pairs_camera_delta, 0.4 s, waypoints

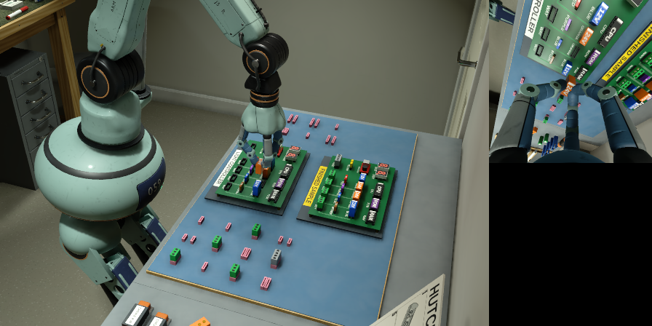R 39 -4 1246, -1 83 55, 94 19 -27, 6, tips 0 -15 145, 5 8 142, -5 8 142. Base. Camera 1684, 1 -83 -56

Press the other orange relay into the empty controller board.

position x=+8 y=+17 z=+57 rotation rx=+0.9 ry=+0.4 rz=+0.3 grip=+31 thumb thumb_x=+0 thumb_y=+34 thumb_z=-26 index index_x=-31 index_y=-23 index_z=-34 middle middle_x=+31 middle_y=-23 middle_z=-34 | base forward=+0 left=+1 turn_left=+0.0
